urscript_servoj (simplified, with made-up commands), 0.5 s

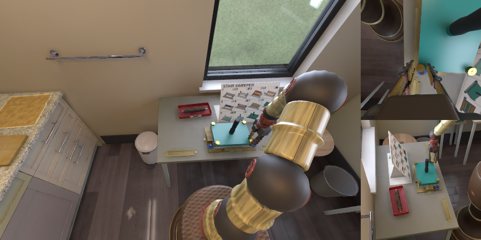R joints 48 18 38 91 -1 33 -132, 390 -404 96, -1 0 -100, 99 -10 -1, 33. Torso joints 267. Base. Camera 48 166 951, 58 -16 -80, -27 -96 0
servoj([0.8414, 0.3157, 0.6633, 1.5905, -0.0120, 0.5708, -2.3001])
rq_move(191)
set_torso([0.267])
set_base([0.000, 0.000, 0.0000])

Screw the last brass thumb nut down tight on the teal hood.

servoj([0.8424, 0.3150, 0.6619, 1.5934, -0.0129, 0.5692, -2.8972])
rq_move(232)
